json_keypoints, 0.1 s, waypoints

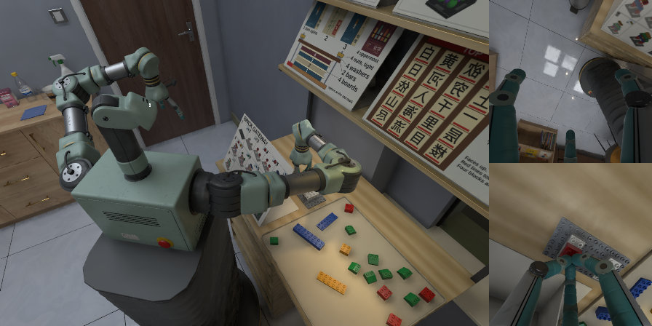R 471 -405 69, 0 0 -100, -78 -63 0, 2, tips 0 -6 147, 9 5 147, -9 5 147. L 483 180 336, 0 0 -100, 0 -100 0, 142, tips 0 82 147, 71 -41 147, -71 -41 147. Base. Camera -359 -390 944, 69 20 -70, 20 -98 -8
{"right": {"points": [470.8, -404.9, 188.9, 479.6, -398.1, 68.9, 462.4, -412.0, 68.9], "thumb": [0.0, -6.3, 147.4], "index": [8.9, 5.1, 147.4], "middle": [-9.2, 5.2, 147.2]}, "left": {"points": [483.1, 180.3, 456.4, 482.8, 99.4, 336.3, 482.9, 261.5, 336.5], "thumb": [0.0, 82.0, 146.6], "index": [71.1, -41.1, 146.5], "middle": [-71.1, -41.1, 146.5]}, "base": [0.0, 0.0, 0.000]}

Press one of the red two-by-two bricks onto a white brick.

{"right": {"points": [471.9, -404.4, 178.1, 479.1, -398.8, 58.0, 463.5, -411.4, 58.2], "thumb": [0.0, 3.8, 141.7], "index": [-3.4, -1.6, 139.9], "middle": [2.5, -1.7, 139.7]}, "left": {"points": [483.2, 180.5, 456.3, 483.1, 99.5, 336.3, 483.1, 261.6, 336.3]}, "base": [-0.3, -0.7, 0.001]}
